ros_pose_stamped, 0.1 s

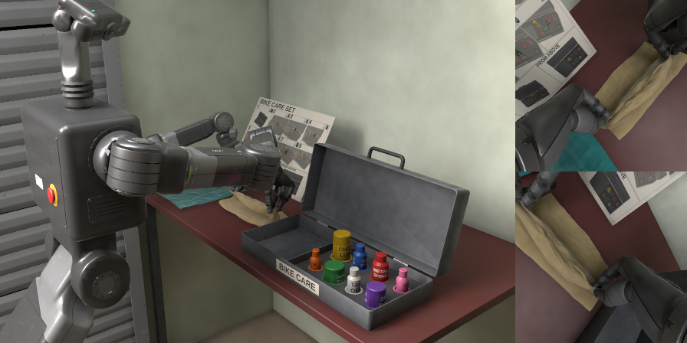R 556 46 55, -34 -19 -92, 91 17 -37, 0, tips 15 39 125, 24 51 126, 7 52 126, -10 42 57, -22 41 52. L 567 254 55, -42 -8 -90, -87 33 37, 0, tips 14 -41 124, 24 -48 125, 6 -50 125, -10 -42 57, -22 -41 52. Base. Camera -392 -1177 736, 56 76 -34, 80 -60 -2
right_pose: {position: {x: 0.5559, y: 0.0459, z: 0.0551}, orientation: {x: -0.619, y: -0.760, z: 0.185, w: 0.074}}
right_gripper: {position: 0.0000}
right_thumb: {thumb_x: 0.0153, thumb_y: 0.0387, thumb_z: 0.1248}
right_index: {index_x: 0.0241, index_y: 0.0507, index_z: 0.1258}
right_middle: {middle_x: 0.0066, middle_y: 0.0523, middle_z: 0.1257}
right_ring: {ring_x: -0.0098, ring_y: 0.0419, ring_z: 0.0569}
right_little: {little_x: -0.0222, little_y: 0.0412, little_z: 0.0516}
left_pose: {position: {x: 0.5673, y: 0.2537, z: 0.0549}, orientation: {x: 0.571, y: -0.791, z: -0.091, w: 0.201}}
left_gripper: {position: 0.0000}
left_thumb: {thumb_x: 0.0141, thumb_y: -0.0411, thumb_z: 0.1242}
left_index: {index_x: 0.0243, index_y: -0.0479, index_z: 0.1249}
left_middle: {middle_x: 0.0064, middle_y: -0.0503, middle_z: 0.1253}
left_ring: {ring_x: -0.0100, ring_y: -0.0423, ring_z: 0.0570}
left_little: {little_x: -0.0220, little_y: -0.0412, little_z: 0.0515}
base: {forward: 0.0000, left: 0.0000, turn_left: 0.000}

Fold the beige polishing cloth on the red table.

right_pose: {position: {x: 0.5559, y: 0.0450, z: 0.0541}, orientation: {x: -0.618, y: -0.760, z: 0.186, w: 0.073}}
right_gripper: {position: 0.0338}
right_thumb: {thumb_x: 0.0153, thumb_y: 0.0193, thumb_z: 0.1241}
right_index: {index_x: 0.0241, index_y: 0.0716, index_z: 0.1257}
right_middle: {middle_x: 0.0066, middle_y: 0.0741, middle_z: 0.1250}
right_ring: {ring_x: -0.0099, ring_y: 0.0407, ring_z: 0.0617}
right_little: {little_x: -0.0212, little_y: 0.0398, little_z: 0.0576}
left_pose: {position: {x: 0.5675, y: 0.2555, z: 0.0545}, orientation: {x: 0.571, y: -0.791, z: -0.092, w: 0.200}}
left_gripper: {position: 0.0334}
left_thumb: {thumb_x: 0.0151, thumb_y: -0.0199, thumb_z: 0.1241}
left_index: {index_x: 0.0243, index_y: -0.0714, index_z: 0.1259}
left_middle: {middle_x: 0.0064, middle_y: -0.0738, middle_z: 0.1251}
left_ring: {ring_x: -0.0100, ring_y: -0.0399, ring_z: 0.0641}
left_little: {little_x: -0.0209, little_y: -0.0387, little_z: 0.0582}
